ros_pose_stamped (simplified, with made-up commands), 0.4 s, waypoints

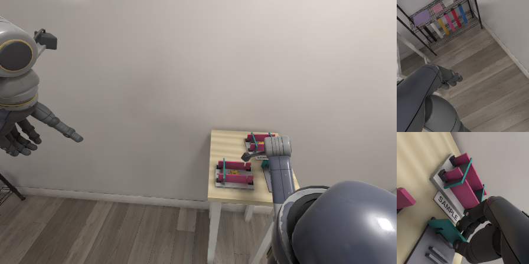R 359 -609 44, -22 -37 -90, 80 -60 5, 2, tips 15 37 124, 24 54 125, 6 54 125, -10 40 66, -21 39 59. L 550 32 336, 3 -29 -96, -64 -74 20, 96, tips 15 12 123, 21 -106 124, 4 -106 125, -13 -107 122, -28 -104 102. Base. Camera 104 -51 608, 65 -45 -62, -57 -82 0
right_pose: {position: {x: 0.3589, y: -0.6089, z: 0.0440}, orientation: {x: 0.874, y: 0.432, z: -0.185, w: 0.120}}
right_gripper: {position: 0.0022}
right_thumb: {thumb_x: 0.0150, thumb_y: 0.0368, thumb_z: 0.1243}
right_index: {index_x: 0.0240, index_y: 0.0542, index_z: 0.1252}
right_middle: {middle_x: 0.0064, middle_y: 0.0538, middle_z: 0.1251}
right_ring: {ring_x: -0.0097, ring_y: 0.0402, ring_z: 0.0657}
right_little: {little_x: -0.0210, little_y: 0.0388, little_z: 0.0594}
left_pose: {position: {x: 0.5496, y: 0.0315, z: 0.3358}, orientation: {x: 0.930, y: -0.338, z: 0.062, w: 0.132}}
left_gripper: {position: 0.0960}
left_thumb: {thumb_x: 0.0150, thumb_y: 0.0120, thumb_z: 0.1231}
left_index: {index_x: 0.0211, index_y: -0.1057, index_z: 0.1242}
left_middle: {middle_x: 0.0040, middle_y: -0.1062, middle_z: 0.1253}
left_ring: {ring_x: -0.0126, ring_y: -0.1069, ring_z: 0.1216}
left_little: {little_x: -0.0282, little_y: -0.1044, little_z: 0.1022}
base: {forward: 0.0000, left: 0.0000, turn_left: 0.000}

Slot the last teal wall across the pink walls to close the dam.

right_pose: {position: {x: 0.3597, y: -0.6088, z: 0.0520}, orientation: {x: 0.874, y: 0.432, z: -0.185, w: 0.120}}
right_gripper: {position: 0.0000}
right_thumb: {thumb_x: 0.0170, thumb_y: 0.0594, thumb_z: 0.1152}
right_index: {index_x: 0.0220, index_y: 0.0462, index_z: 0.1217}
right_middle: {middle_x: 0.0053, middle_y: 0.0431, middle_z: 0.1198}
right_ring: {ring_x: -0.0096, ring_y: 0.0402, ring_z: 0.0606}
right_little: {little_x: -0.0202, little_y: 0.0392, little_z: 0.0555}
left_pose: {position: {x: 0.5496, y: 0.0314, z: 0.3359}, orientation: {x: 0.930, y: -0.338, z: 0.063, w: 0.133}}
base: {forward: 0.0001, left: 0.0001, turn_left: 0.000}
